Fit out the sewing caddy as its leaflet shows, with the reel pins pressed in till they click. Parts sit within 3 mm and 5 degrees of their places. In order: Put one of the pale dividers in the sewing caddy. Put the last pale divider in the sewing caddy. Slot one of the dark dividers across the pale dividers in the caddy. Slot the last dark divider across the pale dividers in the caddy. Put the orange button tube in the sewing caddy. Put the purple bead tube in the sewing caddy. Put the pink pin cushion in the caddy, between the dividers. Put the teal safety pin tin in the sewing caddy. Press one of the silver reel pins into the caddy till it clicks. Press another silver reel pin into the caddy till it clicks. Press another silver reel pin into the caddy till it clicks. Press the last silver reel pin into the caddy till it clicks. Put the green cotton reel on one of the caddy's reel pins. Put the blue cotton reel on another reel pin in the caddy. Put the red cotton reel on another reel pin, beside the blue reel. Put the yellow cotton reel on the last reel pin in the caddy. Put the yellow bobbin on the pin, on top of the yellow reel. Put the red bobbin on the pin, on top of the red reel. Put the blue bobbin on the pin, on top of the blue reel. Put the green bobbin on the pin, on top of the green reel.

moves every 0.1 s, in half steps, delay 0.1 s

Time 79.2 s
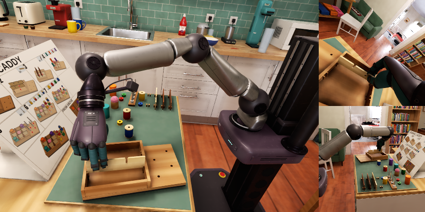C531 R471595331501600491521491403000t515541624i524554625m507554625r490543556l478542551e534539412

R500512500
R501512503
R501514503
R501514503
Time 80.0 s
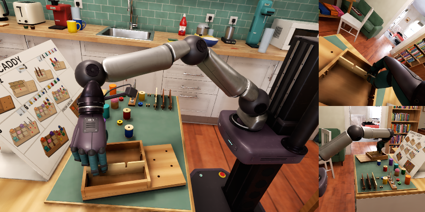C531 R471600331502600492521492403000t515541624i524554625m507554625r490543556l478542551e533541412

hold
R504500502
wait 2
Rt503520492i497490496
Rt502510497i499495498m499495498
Rt500499500i501500500m500501500
Rt500498500i500502500m500502500
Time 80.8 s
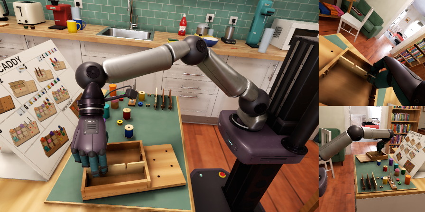C531 R471601331502600492521492403000t515540625i524554625m506555626r490543556l478542551e532541412

Rt500496500i500504500m500504500
Rt500493500i500507500m500507500r500499502l500499502
R501498503t500493500i500507500r500497504l501498503
Rt500496500i499504500m500503500r500498506l501498506
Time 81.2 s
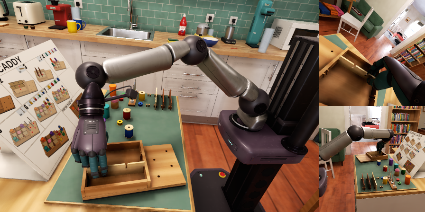C531 R471601331502600492521492403010t515535625i524560625m507560626r490542557l478541552e532541412

Ri499501500r500499504l500500504
R502488501l500500503
R502470501r500500502l500500502
R503446504500506500500r500500502
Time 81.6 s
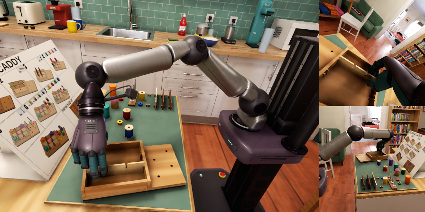C531 R471600331502600492521492403015t515532625i524562625m507562626r490541562l478540557e532541412

R503426506501516498500r500500502
R509420525501528498500r500500502l501500501
R517426552501538498500r500500502
R526444579501544498500
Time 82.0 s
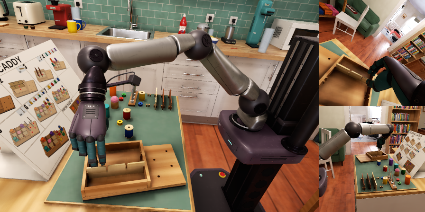C531 R471589333502600492511492401015t515532625i524562625m507562626r490540565l479540559e536536413

R533464599501546498500l500499501
R535486609501548498500
R537498613503548499500
R537508613503548499500
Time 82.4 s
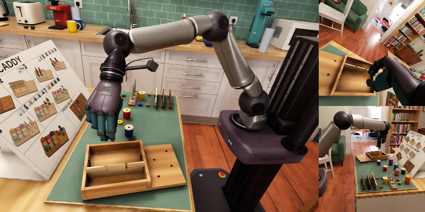C531 R476584348501600492485493401015t515532625i524562625m507562626r490540566l479539560e549522424

R537512613504548497500
R537514613504548497500
R537514613504548497500
R537516613503548499500
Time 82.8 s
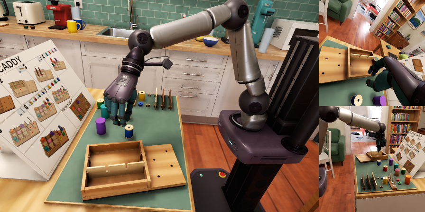C531 R482586366500600494459495409015t515532625i524562625m507562626r490540566l478539560e565512431

R536516612503548499500
R536516612501548498500
R536514612502548496500
R536514612504548497500
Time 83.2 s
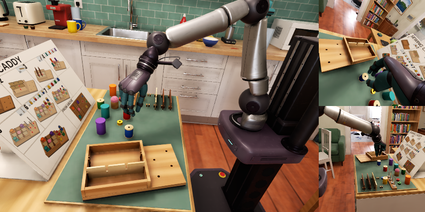C531 R487588385499600495436496423015t515532625i524562625m507562626r490540566l478539560e581505431

R536514610504548497500
R536516610503546499500
R538516611503546499500
R538516611503548499500
